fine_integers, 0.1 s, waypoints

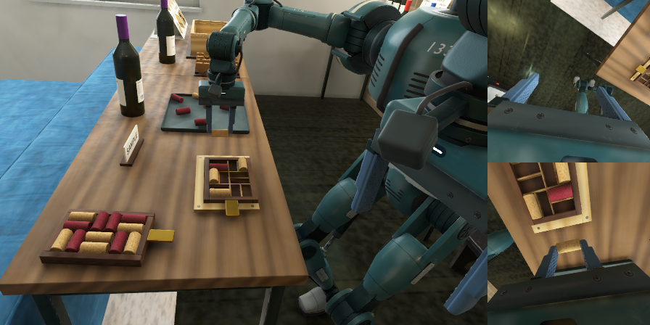R 450 -219 901, 0 0 -100, 96 -27 0, 44. L 467 361 1087, 0 0 -100, 0 -100 0, 110. Base. Camera 698 490 1302, -35 -75 -56, -93 37 8
44991,-21916,90090,25028,18981,-26,4410,46667,36126,108680,-31406,-11,-14,11000,0,0,0

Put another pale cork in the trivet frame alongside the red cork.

47096,-16080,88490,25174,18835,25,4024,46673,36129,108716,-31413,-7,-11,11000,27,19,-3
